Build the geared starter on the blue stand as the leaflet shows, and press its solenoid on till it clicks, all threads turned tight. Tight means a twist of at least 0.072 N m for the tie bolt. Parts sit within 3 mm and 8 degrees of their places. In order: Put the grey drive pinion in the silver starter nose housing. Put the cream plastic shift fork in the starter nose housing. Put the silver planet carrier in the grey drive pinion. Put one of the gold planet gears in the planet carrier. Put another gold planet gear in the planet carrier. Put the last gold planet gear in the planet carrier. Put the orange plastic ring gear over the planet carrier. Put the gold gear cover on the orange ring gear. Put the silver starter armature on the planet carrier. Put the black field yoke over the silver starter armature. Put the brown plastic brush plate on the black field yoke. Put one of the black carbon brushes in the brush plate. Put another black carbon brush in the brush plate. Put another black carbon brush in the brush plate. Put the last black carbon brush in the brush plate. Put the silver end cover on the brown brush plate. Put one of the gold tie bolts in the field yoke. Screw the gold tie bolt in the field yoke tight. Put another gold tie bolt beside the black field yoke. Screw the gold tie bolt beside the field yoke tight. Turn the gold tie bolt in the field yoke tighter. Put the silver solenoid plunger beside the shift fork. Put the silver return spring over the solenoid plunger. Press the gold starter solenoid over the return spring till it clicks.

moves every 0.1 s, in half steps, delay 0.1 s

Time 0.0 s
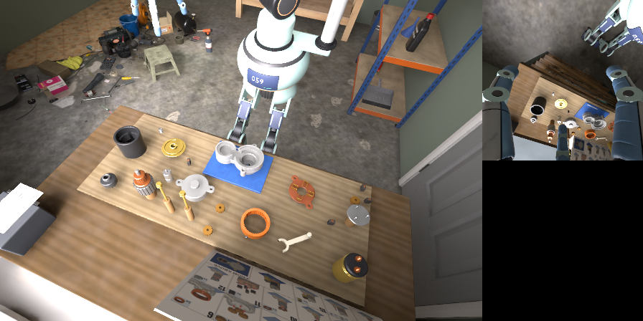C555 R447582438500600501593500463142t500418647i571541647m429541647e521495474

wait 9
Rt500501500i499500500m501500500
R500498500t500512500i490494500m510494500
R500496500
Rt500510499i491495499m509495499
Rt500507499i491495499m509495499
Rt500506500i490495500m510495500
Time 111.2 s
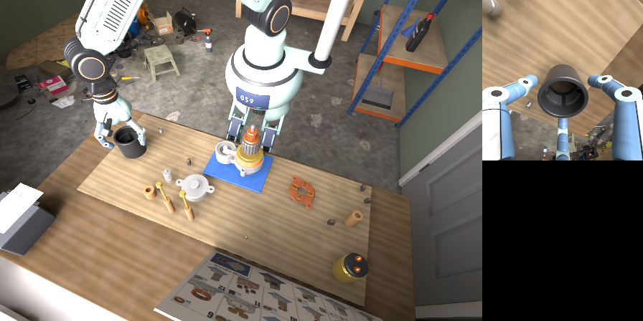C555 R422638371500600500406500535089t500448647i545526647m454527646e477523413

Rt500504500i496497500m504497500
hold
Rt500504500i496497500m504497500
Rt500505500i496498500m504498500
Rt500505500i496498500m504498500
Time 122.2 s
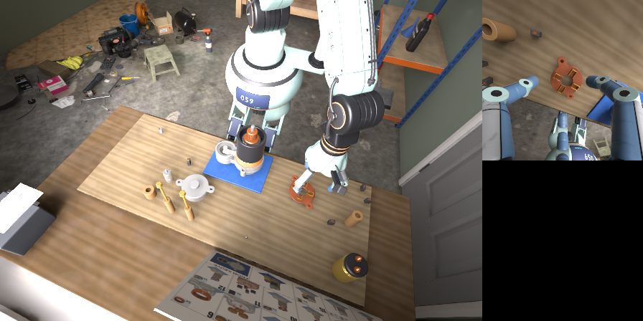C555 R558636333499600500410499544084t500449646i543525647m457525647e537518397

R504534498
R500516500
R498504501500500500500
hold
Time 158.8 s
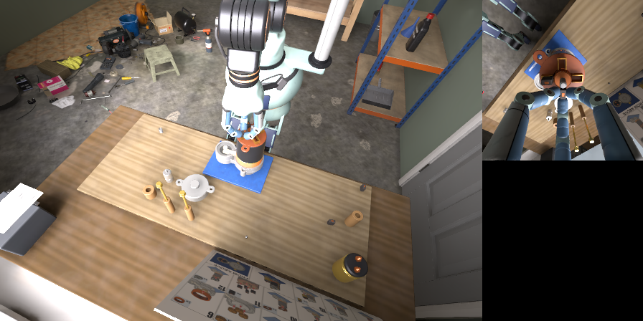C555 R508608352503600499488499401010t500487646i511509647m490506645e518499425

Rt500498500i503501500m498502501
Rt500498500i502500500m497502501
R498496501i502499500
R498486501
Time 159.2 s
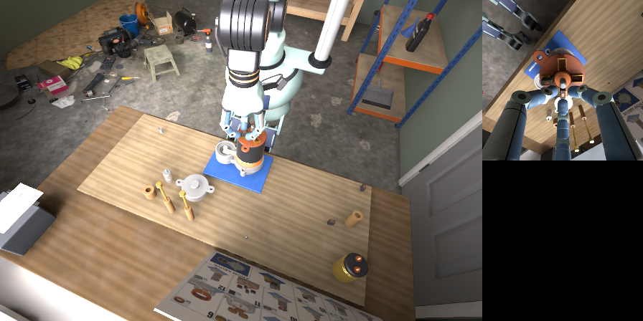C555 R508608352503600499488499401018t500483647i515510647m486508646e518499425

R500480500
R502480499m499500501
R500486500
hold
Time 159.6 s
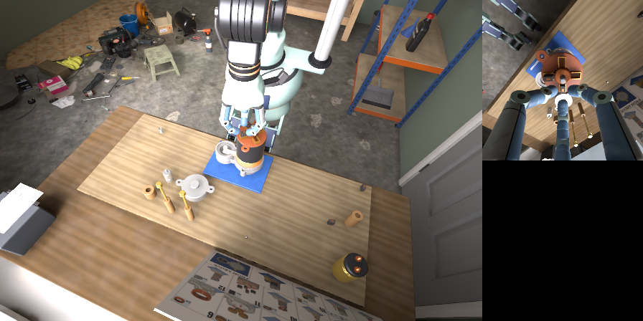C555 R508604352503600499488499401020t500482647i516509647m485509647e519498427

hold
hold
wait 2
R507484497t500499500i501501500m499501500
R518470497500496500500
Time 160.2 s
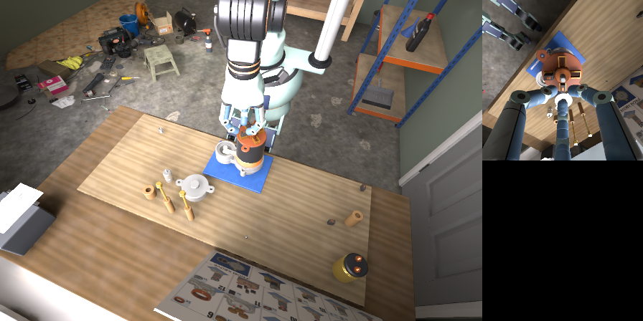C555 R508603352503600499488499401020t500482647i516509647m485509647e519498427

R547476494500486500500t500499500
R575496489500476500500
R591518484500472500500
R595536483498472501500
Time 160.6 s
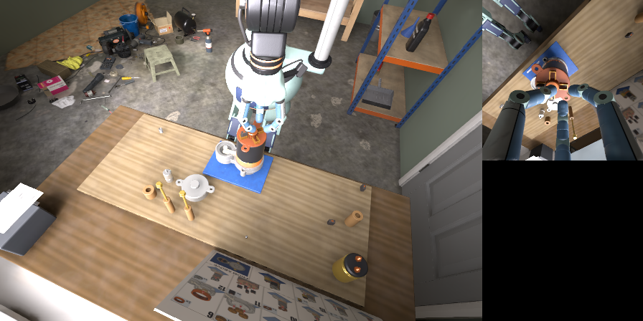C555 R520600350503600499501499400022t500481647i516510647m484510647e521498428

R595546485498472501500
R593548485500472500500
R592550486500472500500
R592550486500472500500
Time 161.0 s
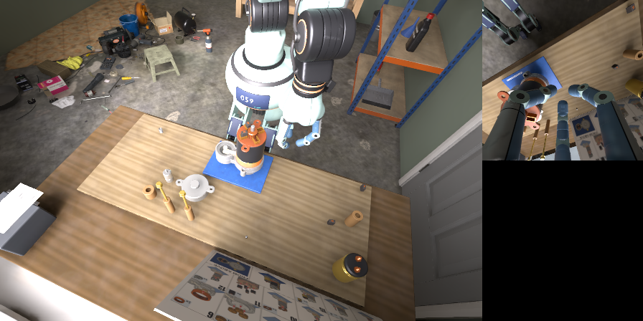C555 R541609347502600500522499402022t500481647i516510647m484510647e526501421

R591550484500472500500
R591550484499472498500
R592550486497472499500
R592548486498472501500
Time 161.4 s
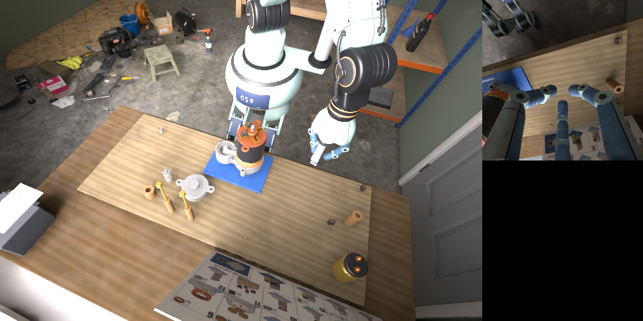C555 R561621343501600500542500409022t500481647i516510647m484510647e534507410

R593550484500472500500
R591550484500472500500
R589550485499472498500
R592548486499474498500
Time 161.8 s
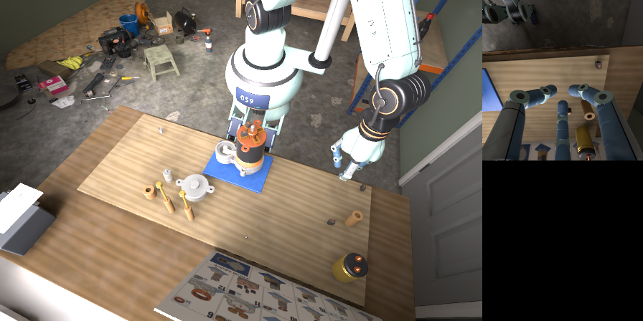C555 R581631340500600500560500420022t500481647i516510647m484510647e546516401

R583544487498476501500
R573540489498478501500
R553530491499484498500
R534520493499488498500
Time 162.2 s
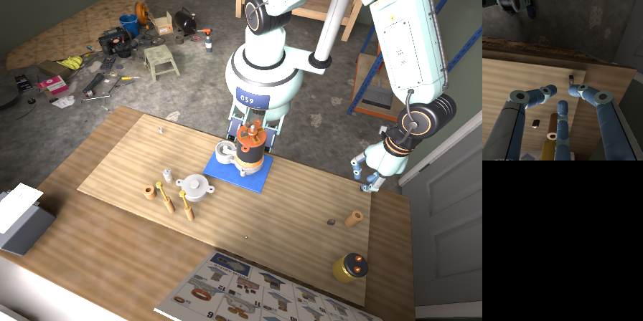C555 R598641337499600500573501432022t500481647i516510647m484510647e557526395

R516508496
hold
hold
hold
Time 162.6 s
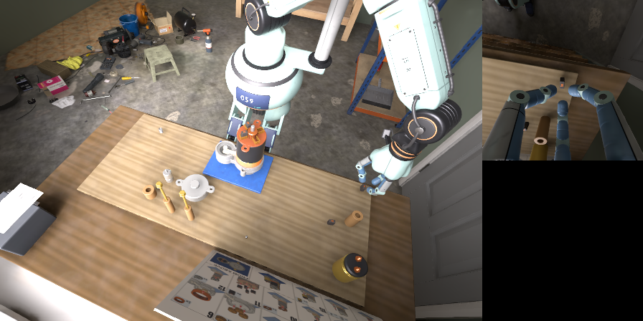C555 R601642337500600500576500435022t500481647i516510647m484510647e560529394

hold
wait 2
R501516502500508500500
R500532504500514500500
R500536504500510500500
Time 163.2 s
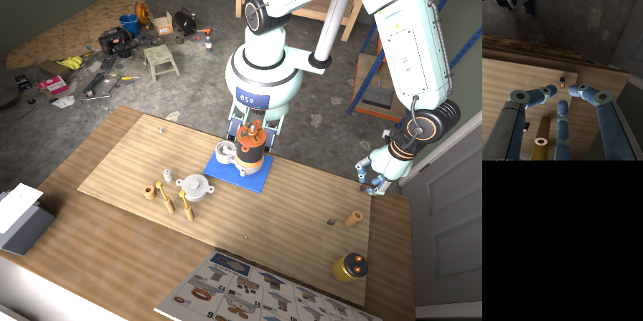C555 R601643337500600500574500433022t500481647i516510647m484510647e560530393

R500532500
R500518500
hold
R500500500
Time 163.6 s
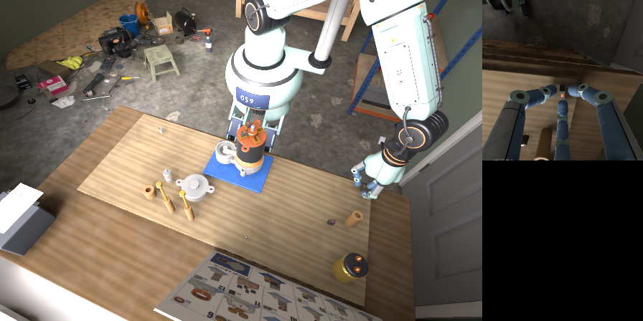C555 R601650337500600500571500430022t500481647i516510647m484510647e561533392

hold
Rt500505500i495497500m505497500
hold
Rt500505500i495497500m505497500
Rt500505500i495497500m505497500
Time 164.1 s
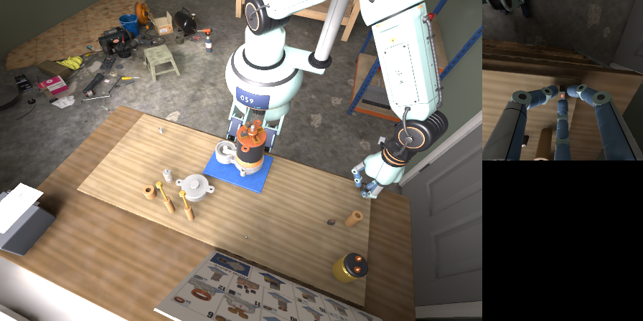C555 R601650337500600500571500430015t500484647i514508647m486508647e561533392

Rt500505500i495497500m505497500
Rt500501500i499499500m505496500
Rt500502499i497497498m503498498
Rt500506497i492495495m507496495
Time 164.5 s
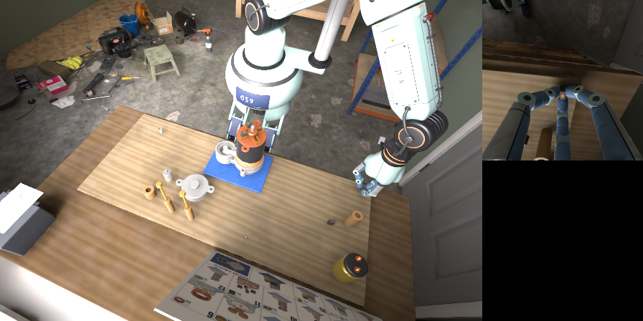C555 R601650337500600500571500430008t500487648i511507648m490506648e561533392

Rt500508496i490494494m508496495
Rm507497496
Ri492493495
Ri492493495
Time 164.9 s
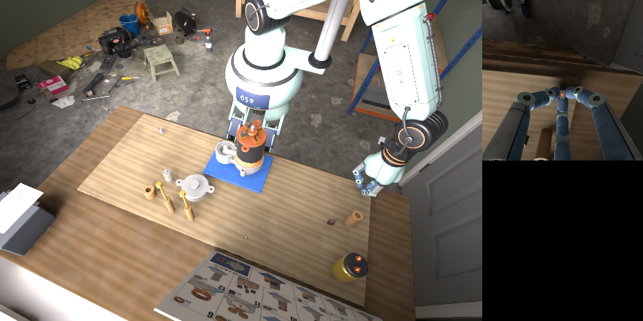C555 R601650337500600500571500430005t500488647i509507647m493504646e561533392

Ri492492495
Rt500508496m506496496
Ri491492494
R498496501
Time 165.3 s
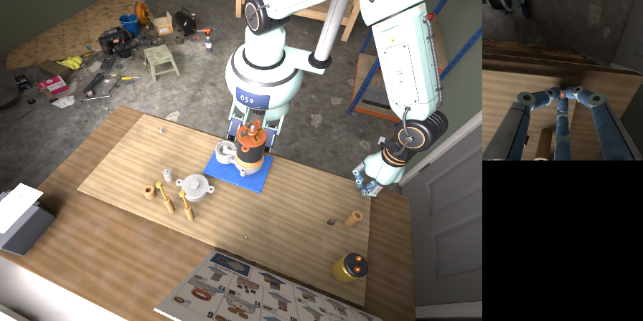C555 R601650337500600500571500430005t500488647i510506647m493504646e561533392

R492484501500498500500
R480468504500496500500i491491494m507496496
R453452506500490500500t500509496
R430444509500484500500
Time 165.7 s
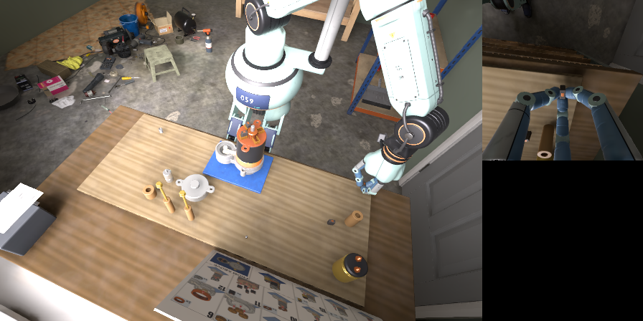C555 R599646337500600500572500431005t500488647i509506647m493504646e560530393

R416442511500480500500
R408440512501480502500t500510495i490490493m508496496
R406440513501478502500
R406442513503478501500
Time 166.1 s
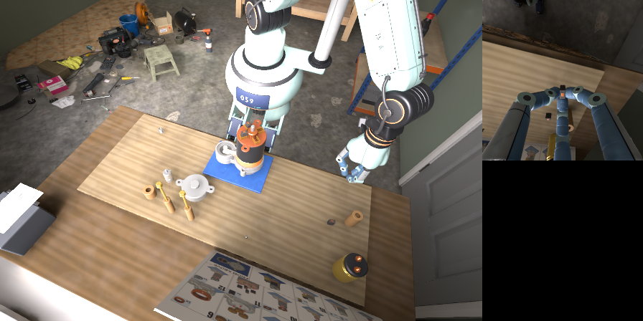C555 R582634340500600499581499441004t500488647i509506647m493504646e548518400

R406444513503478501500
R405444511501478502500
R405444511501478502500
R406444513501478502500
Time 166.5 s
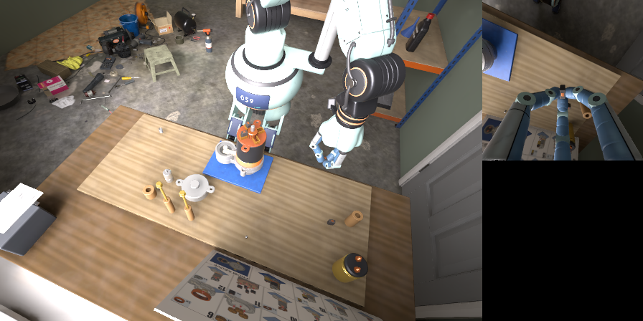C555 R564623342501600500589499454004t500489647i510506647m493504646e536508409

R403444512501478502500
R403444512501478502500
R403446512501478502500i490489493m506496496
R403448512501478502500
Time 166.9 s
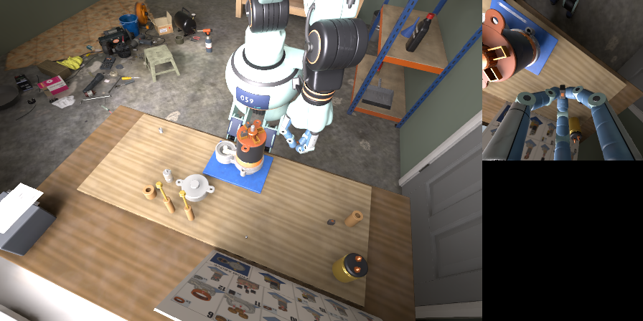C555 R540609345501600500596499472004t500489647i510506647m493504646e527502419

R409454511501480502500
R419462509501482502500
R447486507501488502500
R473506502499494503500t501510495m506497497
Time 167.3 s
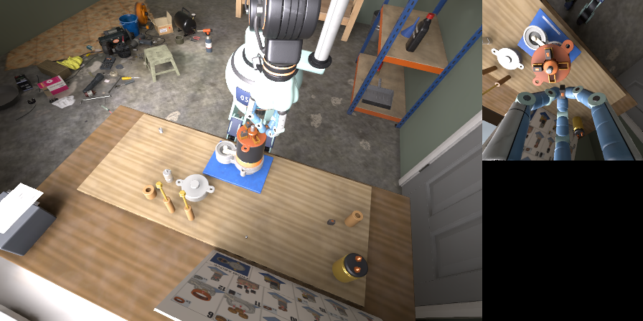C555 R523600348501600500599499485004t500488647i510506647m493504646e522499426

R491510499
hold
hold
hold
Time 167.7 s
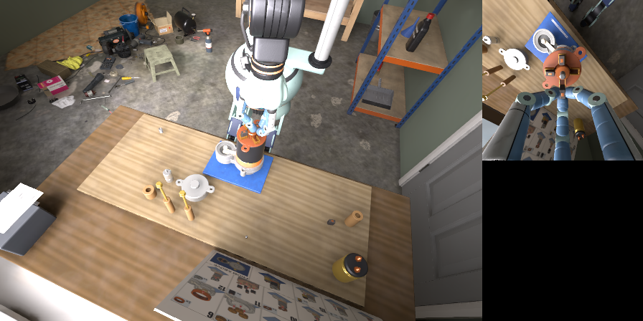C555 R517600348500600500599500489004t500488647i510506647m493504646e521499426

R500500500t501510495m505497498
hold
hold
R501512497506498500500
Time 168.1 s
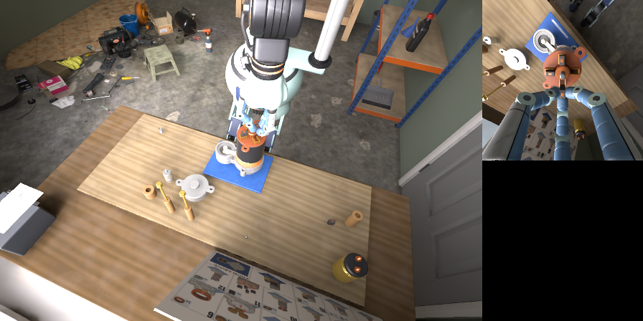C555 R517600348500600500599500489005t500488647i510506647m493504646e521499426

R500524496512498502500
R498526496
R500520500
R500512504
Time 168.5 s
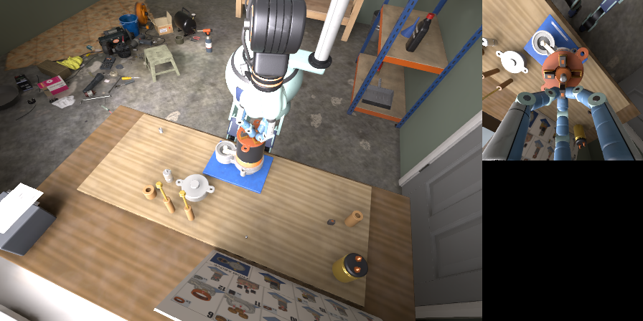C555 R517604348499600505600502490005t500488647i510506647m493504647e521501421

hold
hold
hold
R500504500
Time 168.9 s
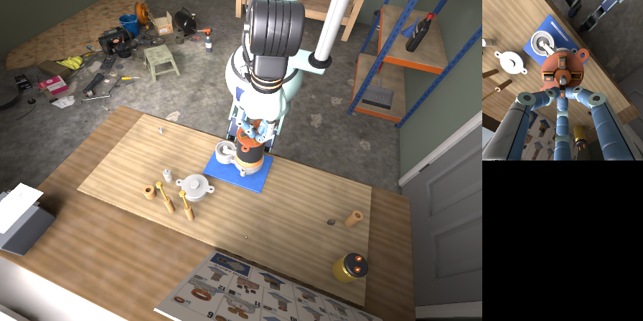C555 R517605348499600505600501490004t500488647i510506647m493504647e521501421

R500506500
R500508500
R500506500
hold
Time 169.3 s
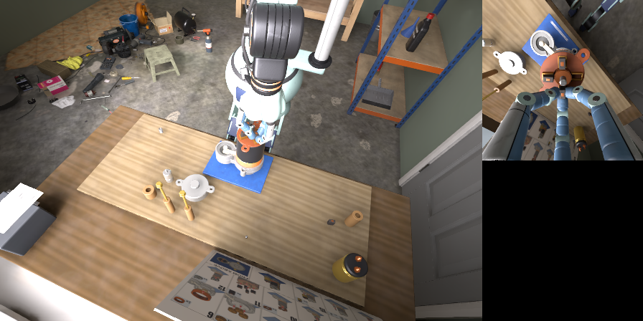C555 R517607348499600505600501490005t500488647i510506647m493504647e521501421

hold
hold
R500502500t500509495i488493493m510494493
R500506500
R500508500
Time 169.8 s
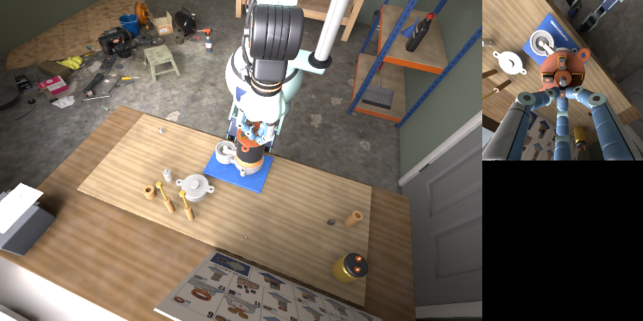C555 R517607348499600505600501490004t500489647i510506647m493504646e521501420

hold
R500500500
hold
hold
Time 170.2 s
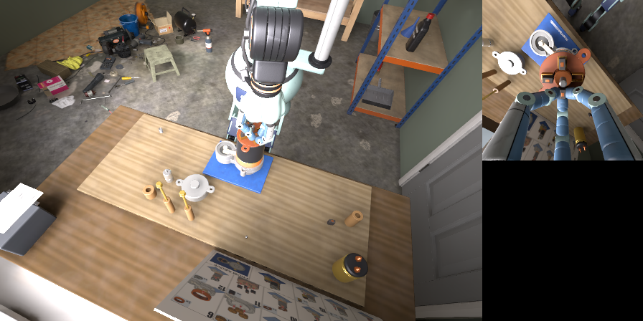C555 R517608348499600505600501490004t500489646i509506646m494504646e521501420

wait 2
Rt500506497i492494496m506496496
Rt500502499i498498499m502499499
Rt500499500i501501500m499501500
Rt500497500i503502500m497502500
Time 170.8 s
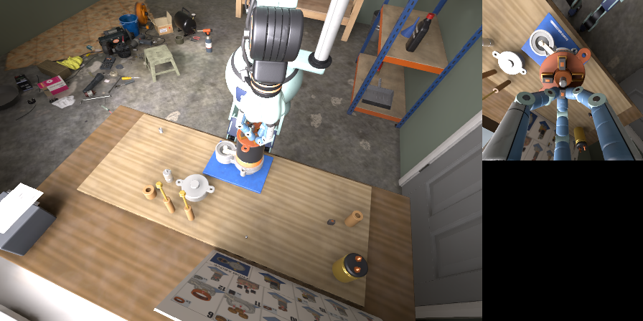C555 R517608348499600505600501490005t500488647i509507647m493504646e521501420

Rt500495500i505502500m494503500
Rt500494500i506502500m492504500
Rt500497500i504501500m494503501
hold
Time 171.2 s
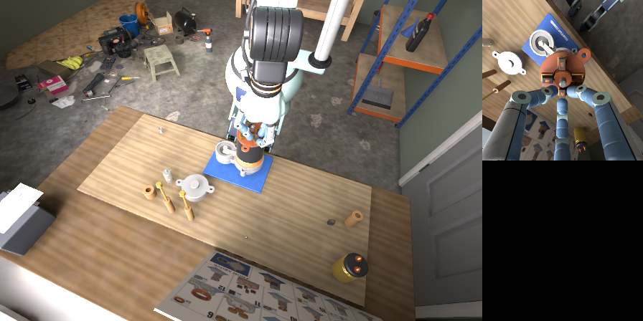C555 R517608348499600505600501490017t500482647i514509647m487507646e521501420

R500498500
R500488500
R500480500
R500480500
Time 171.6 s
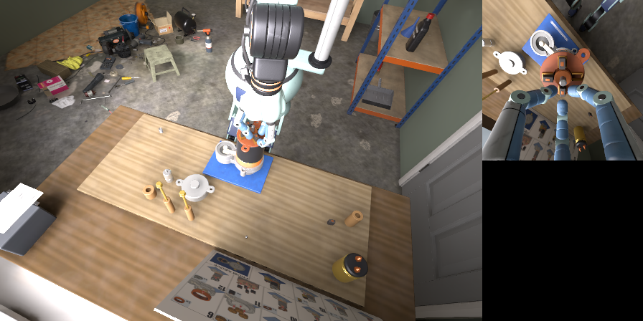C555 R517607348499600505600502490019t500482647i515509647m485508647e521501420

R500484500
hold
R500498500
hold
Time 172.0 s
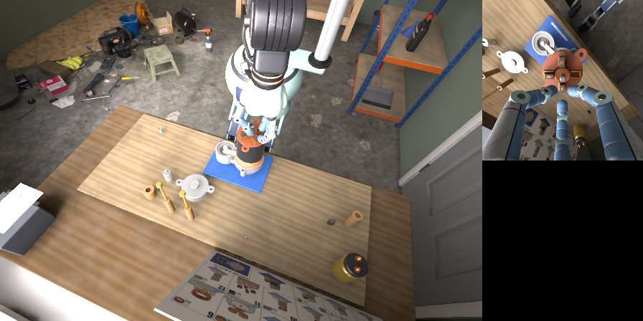C555 R517603348499600505600501490020t500482647i515509647m485508647e521500422

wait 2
R508488494t500499500i502500500m498501500
R518480486
R539498473500498500500
R556524462499496498500
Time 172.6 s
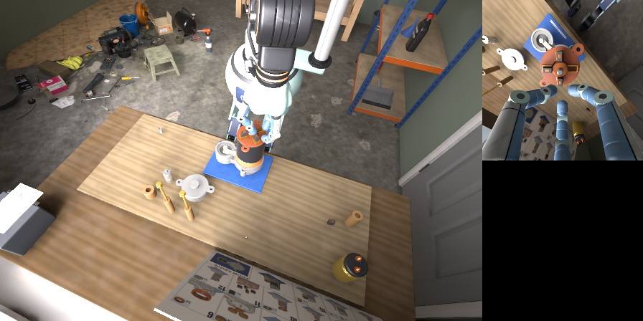C555 R520601346499600504600502490022t500481647i517509647m483509647e522500422

R563542453497496499500
R565552452
R567558453497498499500
R567560453497496499500
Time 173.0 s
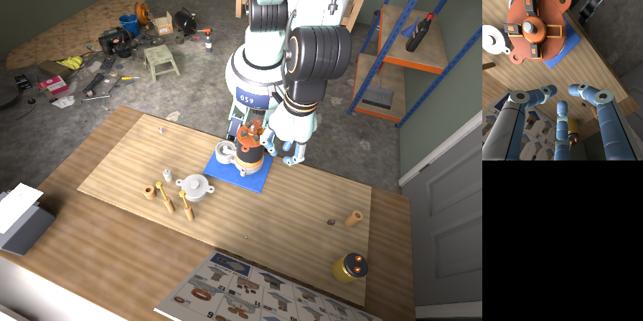C555 R532609337499600504600501492023t500481647i517509647m483509647e525506411

R565560454497496499500
R565558454
R568558455497498497500
R567560453495496498500
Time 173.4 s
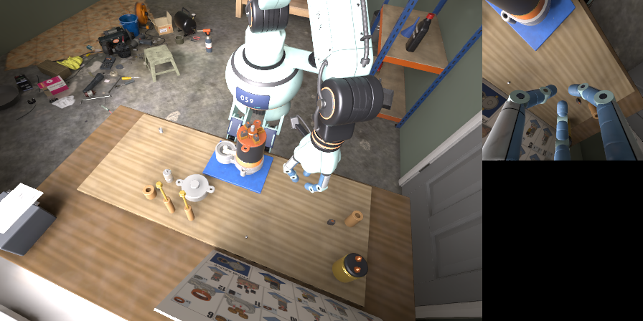C555 R548623326499600503600501495023t500481647i517509647m483509647e532516399

R565558454496496500500
R564558455497496499500
R559554459
R550544464497498499500
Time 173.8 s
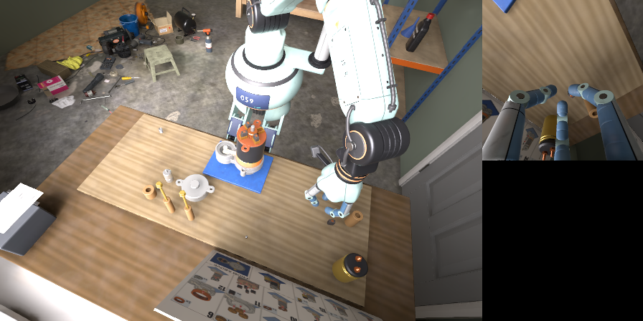C555 R563636316500600501600501498023t500481647i517509647m483509647e540528388

R537532474
R524522484
R510510492
hold
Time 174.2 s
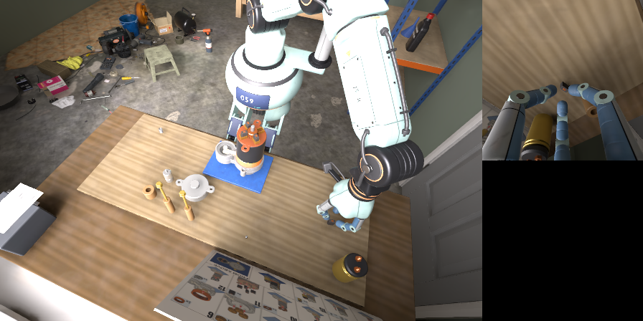C555 R570642311500600501600500498023t500481647i517509647m483509647e545538383

hold
hold
hold
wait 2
R502514499500512500500
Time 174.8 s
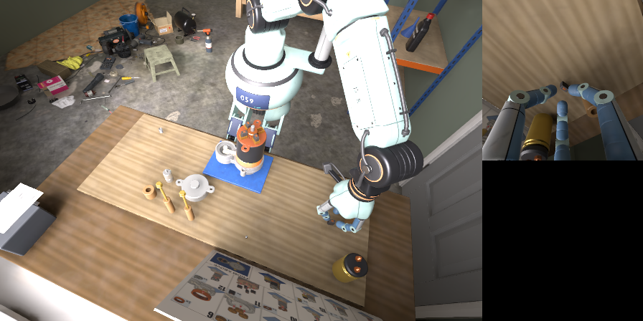C555 R570642311500600500600500498023t500481647i517509647m483509647e545538383

R502528499500524500500
R502536499500518500500
R500534500500508500500
R500520500
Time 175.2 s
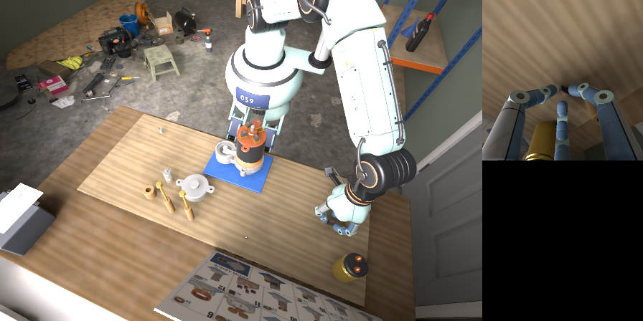C555 R570648311500600500599500487023t500481647i517509647m483509647e546541381

hold
hold
Rt500505500i495498500m505498500
hold
Rt500505500i495498500m505498500
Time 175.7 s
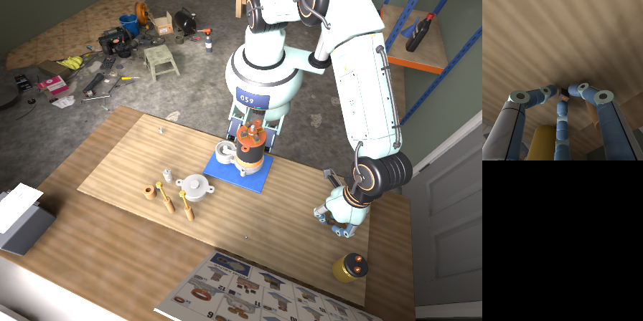C555 R570650311500600500599500486022t500481647i517509647m483509647e546542380

Rt500505500i495497500m505497500
Rt500505500i495497500m504497500
Rt500505500i495497500m505497500
Rt500502498i496498497m504498497
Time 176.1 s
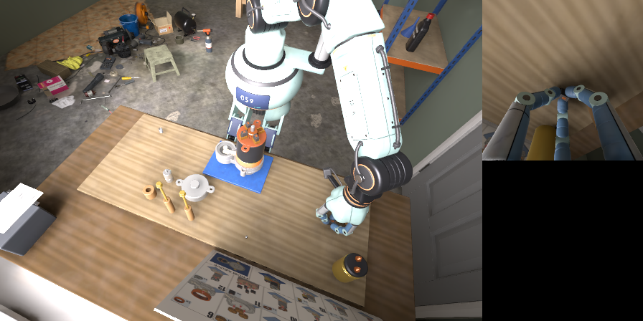C555 R570650311500600500599500486009t500488647i512507648m489506647e546542380

Rt500505496i492496494m508496494
Rt500508495i488493492m512494492
Rt500507496i488494493
Rt500505498i488496494m511496495
